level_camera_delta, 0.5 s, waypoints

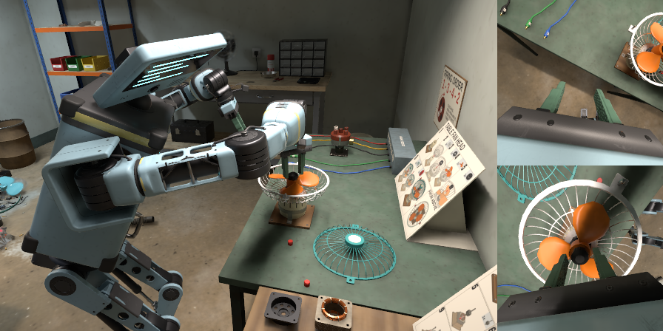R 128 495 985, 2 100 0, -92 1 -38, 46. L -43 425 1240, 42 91 -1, -3 0 -100, 55. Base. Camera 1467, -2 43 90, 100 4 0

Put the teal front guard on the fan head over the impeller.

R538473451493465490522 L500500500
